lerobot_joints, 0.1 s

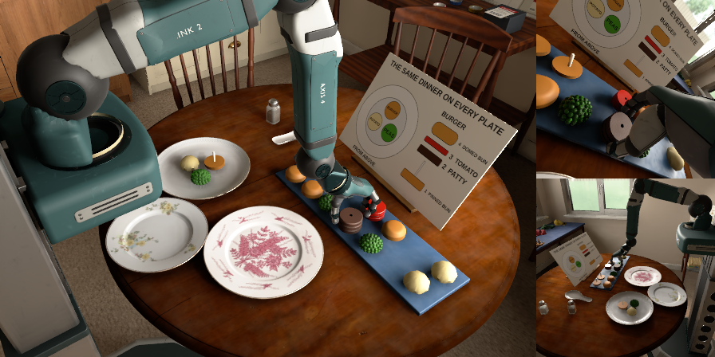R joints 14 67 108 -32 0, 558 -109 51, 1 0 -100, 97 -25 1, 63, tips 15 8 124, 24 85 125, 7 86 126. Torso joints 778. Base. Camera -37 -616 817, 44 62 -65, 82 -58 0
{"j1.pos": 14.1, "j2.pos": 67.2, "j3.pos": 108.0, "j4.pos": -32.5, "j5.pos": 0.2, "grip.pos": 65, "thumb_x.pos": 14.9, "thumb_y.pos": 7.9, "thumb_z.pos": 124.5, "index_x.pos": 24.3, "index_y.pos": 85.2, "index_z.pos": 125.5, "middle_x.pos": 6.5, "middle_y.pos": 85.7, "middle_z.pos": 125.6, "t1.pos": 778.1, "forward.pos": 0.0, "left.pos": 0.0, "turn_left.pos": 0.0}

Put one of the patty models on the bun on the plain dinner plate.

{"j1.pos": 14.1, "j2.pos": 67.1, "j3.pos": 108.0, "j4.pos": -32.5, "j5.pos": 0.2, "grip.pos": 55, "thumb_x.pos": 14.8, "thumb_y.pos": 12.9, "thumb_z.pos": 124.5, "index_x.pos": 23.3, "index_y.pos": 80.2, "index_z.pos": 125.5, "middle_x.pos": 6.5, "middle_y.pos": 80.7, "middle_z.pos": 125.6, "t1.pos": 778.1, "forward.pos": -0.1, "left.pos": 0.0, "turn_left.pos": 0.0}
